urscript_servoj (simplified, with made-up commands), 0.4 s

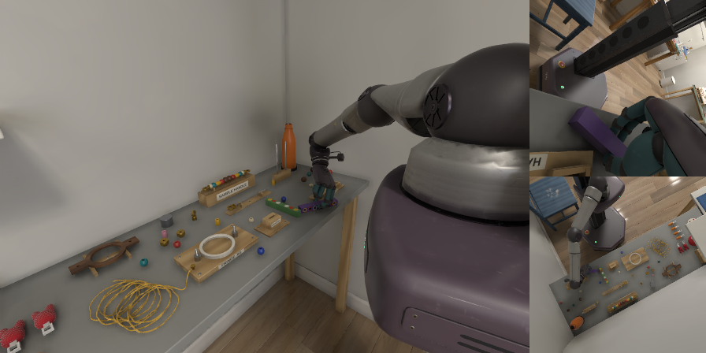R joints 67 97 41 27 146 -102 -13, 363 -431 19, 23 25 -94, -73 68 0, 21, tips 15 26 124, 24 62 125, 6 62 125, -10 40 66, -21 39 59. Torso joints 810. Base. Camera 139 349 468, 46 -80 -39, -88 -48 -5
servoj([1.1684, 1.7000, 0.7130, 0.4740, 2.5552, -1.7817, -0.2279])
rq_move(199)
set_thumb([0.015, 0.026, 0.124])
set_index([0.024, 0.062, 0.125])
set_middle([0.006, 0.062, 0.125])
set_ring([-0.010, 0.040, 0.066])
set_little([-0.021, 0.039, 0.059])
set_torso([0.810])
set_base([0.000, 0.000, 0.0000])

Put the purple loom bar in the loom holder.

servoj([1.1892, 1.6434, 0.7113, 0.5665, 2.5470, -1.7453, -0.1977])
rq_move(244)
set_thumb([0.017, 0.044, 0.119])
set_index([0.023, 0.052, 0.122])
set_middle([0.006, 0.056, 0.122])
set_ring([-0.010, 0.040, 0.061])
set_little([-0.020, 0.039, 0.055])
